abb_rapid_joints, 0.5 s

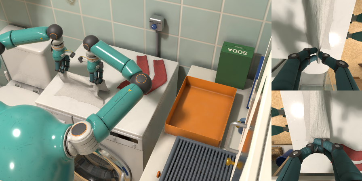R joints 117 53 -64 101 102 -101 76, 480 -78 971, -1 0 -100, 100 0 -1, 0, tips 0 -4 146, 12 0 144, -12 7 147. L joints 117 58 -65 100 -77 101 -110, 491 113 974, -2 0 -100, -100 0 2, 0, tips 0 9 144, 12 -6 145, -12 -6 146. Torso joints 384. Base. Camera -564 -744 2181, 63 28 -72, 37 -93 -3
T_ROB_R: MoveAbsJ [116.9,52.9,-64.1,100.5,101.8,-101.3,75.6], vmax, fine, tool0;
T_ROB_R: g_MoveTo 0.0;
T_ROB_R: Set_thumb [0.0,-4.0,145.7];
T_ROB_R: Set_index [11.5,0.2,144.2];
T_ROB_R: Set_middle [-11.5,7.4,147.3];
T_ROB_L: MoveAbsJ [116.9,58.1,-65.3,100.3,-77.1,101.0,-109.7], vmax, fine, tool0;
T_ROB_L: g_MoveTo 0.0;
T_ROB_L: Set_thumb [0.0,9.5,143.9];
T_ROB_L: Set_index [11.5,-5.8,145.1];
T_ROB_L: Set_middle [-11.5,-5.9,145.9];
Set_torso [384.3];
Set_base [0.0,0.0,0.0];

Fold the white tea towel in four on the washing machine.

T_ROB_R: MoveAbsJ [127.3,58.4,-63.4,115.0,120.1,-100.9,90.8], vmax, fine, tool0;
T_ROB_R: Set_thumb [0.0,26.9,123.9];
T_ROB_R: Set_index [11.5,-16.8,133.6];
T_ROB_R: Set_middle [-11.5,-19.3,132.4];
T_ROB_L: MoveAbsJ [123.5,64.4,-59.0,117.9,-59.7,103.6,-93.0], vmax, fine, tool0;
T_ROB_L: Set_thumb [0.0,-17.4,127.3];
T_ROB_L: Set_index [11.5,14.5,133.7];
T_ROB_L: Set_middle [-11.5,17.0,133.4];
Set_torso [382.9];
Set_base [-0.1,0.1,0.0];
